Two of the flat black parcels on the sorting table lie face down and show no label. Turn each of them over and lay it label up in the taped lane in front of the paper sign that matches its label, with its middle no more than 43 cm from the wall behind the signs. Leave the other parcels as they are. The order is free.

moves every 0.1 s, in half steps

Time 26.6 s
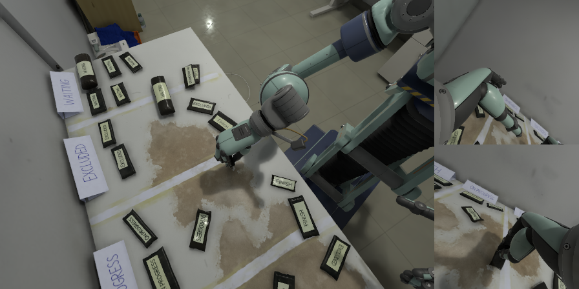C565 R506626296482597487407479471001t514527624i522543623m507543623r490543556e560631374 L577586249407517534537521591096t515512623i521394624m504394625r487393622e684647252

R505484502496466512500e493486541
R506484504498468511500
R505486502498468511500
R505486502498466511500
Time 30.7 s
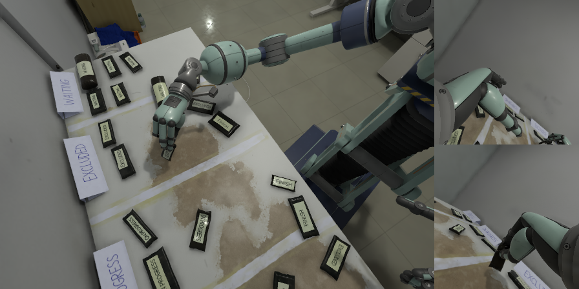C565 R465621306474571435476430433001t514528624i522543623m507543623r490543556e552616394 L577586249407517534537521591096t515512623i521394624m504394625r487393622e684647253

R476538528502514493500
R499540526506506494500e496500495
R509538525509502495500e498498501
R511538526511502496500e497498499
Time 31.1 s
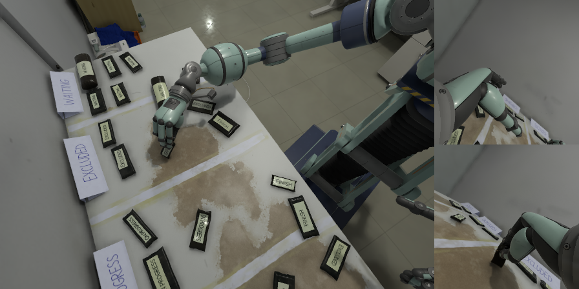C565 R464630311474576440470434431000t514528624i522543623m507543623r490543556e553617396 L577586250407517534537521591096t515512623i521394624m504394625r487393622e684647252

R511536526513500495500e497494499
R512532521513500495500e493492498
R510524518511500494500
R507514513507500495500
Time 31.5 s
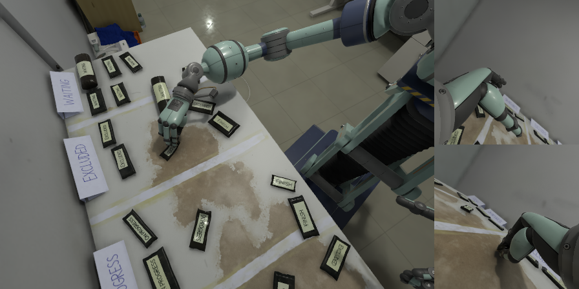C565 R465636315477581447468442425000t514528624i522543623m506543623r490543556e554615400 L577586249407517534537521591096t515512623i521394624m504394625r487393622e684647253

R505506507
hold
hold
R502494499
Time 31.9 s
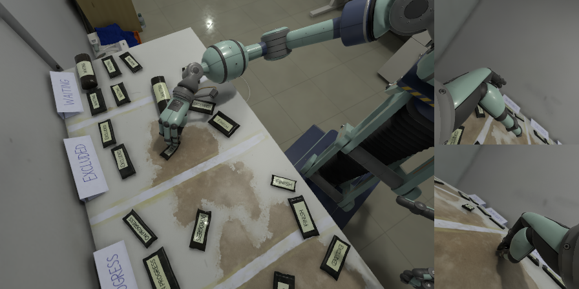C565 R466637316477582447468443425000t514528624i522543623m506543623r490543556e554615401 L577586249407517534537521591096t515512623i521394624m504394625r487393622e684647253

R501492497t502514496i501503501m500504501r500499502
R501494496t502498499i504521504m501521503r500499505
R501494496t501486500i503535503m500534503r500497509
R501494497t501481501i502531501m500532501r500498508
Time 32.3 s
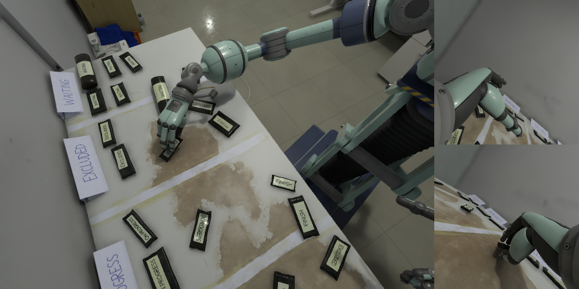C565 R465636314477582447468443425031t515522624i525567627m507568626r490541562e553615400 L577586249407517534537521591096t515512623i521394624m504394625r487393622e684647253

R501494497t500485501i499518499m499521500
R501494497t500494500i499509498r500500502
Ri499504499
R505494507
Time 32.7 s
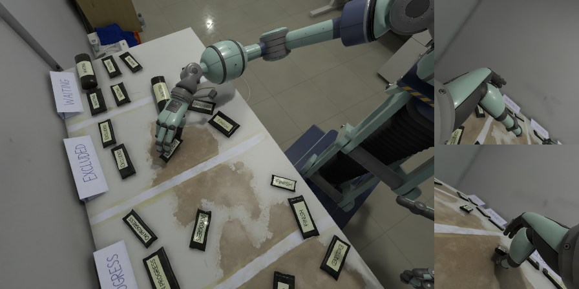C565 R465635314477582447468443425055t515512624i524581625m506582626r490540566e553614399 L577586249407517534537521591096t515512623i521394624m504394625r487393622e684647253

R508492516
R514490529
R520486538502500499500
R521466541505500496500
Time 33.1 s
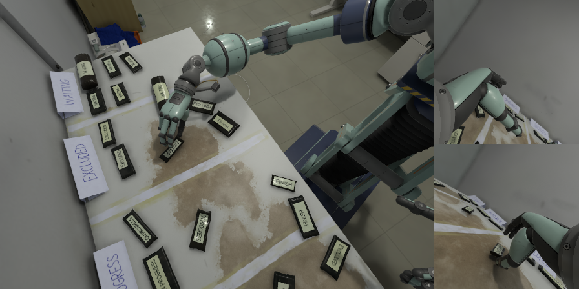C565 R468633320478583448467444424055t515511624i524581625m506582626r490540566e555613404 L577586250407517534537521591096t515512623i521394624m504394625r487393622e684647253

R521444541510500492500
R517426536514498491500
R515416531516498490500
R514420527515498488500
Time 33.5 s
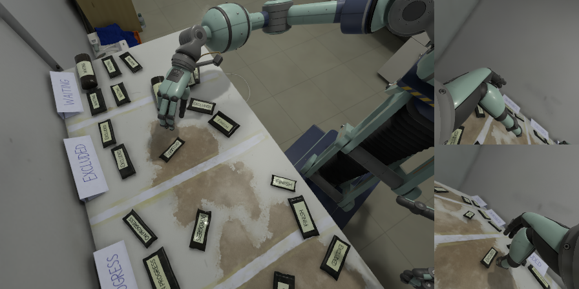C565 R471617327484589457465454418055t515511624i524581625m506582626r490540566e552600414 L577585249407517534537521591096t515512623i521394624m504394625r487393622e684647253

R512430523513498489500
R511450519510498492500
R507468514507500495500
R506484511503500497500
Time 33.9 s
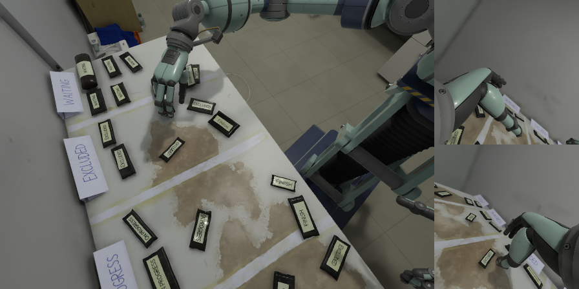C565 R472607330489593464463462415055t515511624i524581625m506582626r490540566e550590416 L577586249407517534537521591096t515512623i521394624m504394625r487393622e684647253

hold
hold
hold
hold
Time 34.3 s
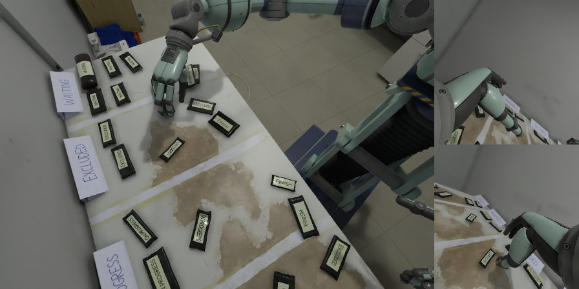C565 R472607330490593464463463415055t515511624i524581625m506582626r490540566e549589416 L577586249407517534537521591096t515512623i521394624m504394625r487393622e684647253

hold
hold
hold
hold
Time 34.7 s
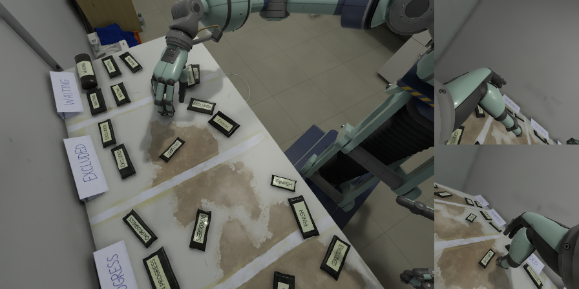C565 R472607330490593464463463415055t515511624i524581625m506582626r490540566e549589416 L577586250407517534537521591096t515512623i521394624m504394625r487393622e684647253

done
